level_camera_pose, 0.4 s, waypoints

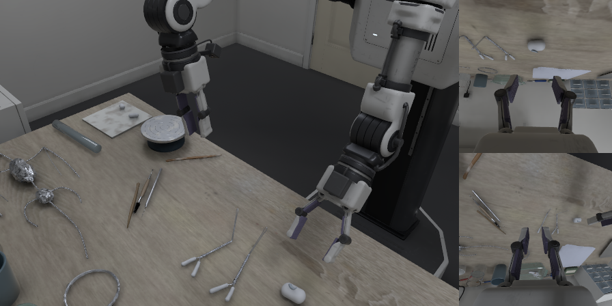R -61 431 662, 17 98 -11, 84 -20 -51, 24. L 141 544 468, -50 71 -50, 71 0 -71, 64. Camera 659, 0 60 80, 100 0 0
R485608415517598489584480449024 L535636367450571450571500429064

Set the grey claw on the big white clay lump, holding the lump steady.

done
